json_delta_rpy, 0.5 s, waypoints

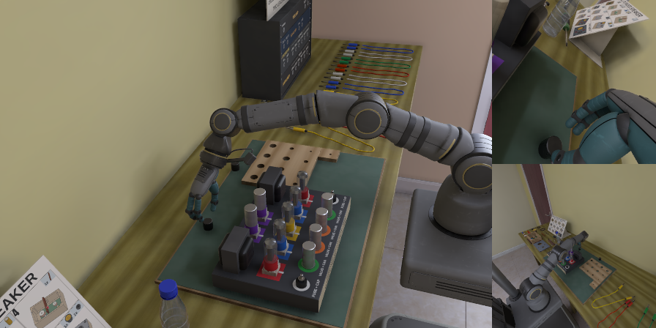R 627 207 59, -1 0 -100, 35 94 0, 31, tips 13 18 104, 17 61 106, 4 61 105. Base. Camera 194 988 781, 32 -77 -55, -94 -35 -5

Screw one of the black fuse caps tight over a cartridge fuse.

{"arm": {"position": {"x": -0.4, "y": 0.1, "z": -8.0}, "rotation": {"roll": 0.3, "pitch": -0.3, "yaw": 0.8}, "thumb": {"thumb_x": 0.1, "thumb_y": -0.4, "thumb_z": 0.0}, "index": {"index_x": 0.0, "index_y": -0.1, "index_z": 0.0}, "middle": {"middle_x": 0.0, "middle_y": 0.2, "middle_z": 0.1}}, "base": {"forward": -0.1, "left": 0.0, "turn_left": 0.0}}
